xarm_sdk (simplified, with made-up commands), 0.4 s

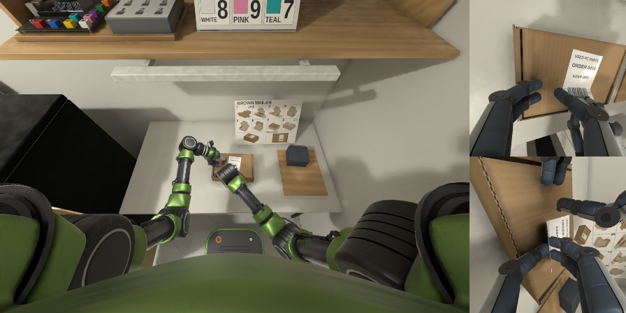R 483 11 101, 72 -11 -68, 67 -10 73, 0, tips 0 -4 145, 12 9 146, -12 9 147. L 523 87 110, 3 -31 -95, -5 -95 31, 18, tips 0 18 145, 12 -17 147, -12 -17 146. Base. Head 0 60. Camera 100 0 924, 50 0 -87, 0 -100 0
right.set_servo_cartesian([482.9, 11.3, 101.2, 133.0, 0.1, 81.3])
right.set_gripper_position(0)
right.move_thumb(0.0, -4.3, 145.1)
right.move_index(11.5, 9.0, 146.2)
right.move_middle(-11.5, 8.7, 146.5)
left.set_servo_cartesian([523.1, 87.4, 110.0, 162.0, -2.6, -2.2])
left.set_gripper_position(122)
left.move_thumb(0.0, 18.3, 145.4)
left.move_index(11.5, -16.8, 146.6)
left.move_middle(-11.5, -17.0, 146.4)
base.move(0.0, 0.0, 0.0)
head.move(-0.1, 59.9)

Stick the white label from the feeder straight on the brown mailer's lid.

right.set_servo_cartesian([482.8, 11.4, 101.0, 133.0, 0.2, 81.3])
right.move_thumb(0.0, 3.3, 141.7)
right.move_index(11.5, 3.7, 143.8)
right.move_middle(-11.5, 2.4, 144.3)
left.set_servo_cartesian([520.1, 97.7, 95.2, 160.1, -3.1, -2.6])
left.set_gripper_position(132)
left.move_thumb(0.0, 18.4, 145.7)
left.move_index(11.5, -18.4, 146.7)
left.move_middle(-11.5, -17.4, 146.5)
base.move(0.0, -0.1, 0.0)
